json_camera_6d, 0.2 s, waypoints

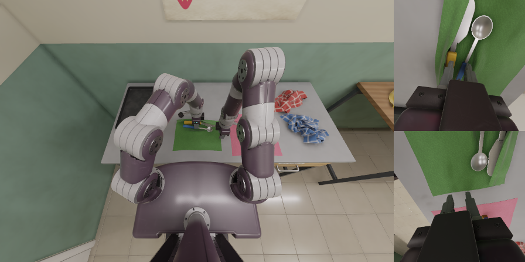R 147 19 789, 0 46 89, 1 -89 46, 30. L -3 -43 856, 0 46 89, -1 89 -46, 29. Base. Head 0 62. Camera 1565, 0 -47 -88
{"right": {"position": [0.147, 0.019, 0.789], "rotation": [-1.000, -0.009, 0.004, 0.010, -0.889, 0.458], "gripper": 0.030}, "left": {"position": [-0.003, -0.043, 0.856], "rotation": [1.000, 0.010, -0.006, -0.012, 0.887, -0.461], "gripper": 0.029}, "base": [0.000, 0.000, 0.000], "head": [0.001, 1.083]}

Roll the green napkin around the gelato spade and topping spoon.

{"right": {"position": [0.147, 0.019, 0.789], "rotation": [-1.000, -0.009, 0.004, 0.010, -0.888, 0.459], "gripper": 0.030}, "left": {"position": [-0.003, -0.037, 0.864], "rotation": [1.000, 0.014, -0.018, -0.021, 0.887, -0.462], "gripper": 0.000}, "base": [0.000, 0.000, 0.000], "head": [0.001, 1.083]}
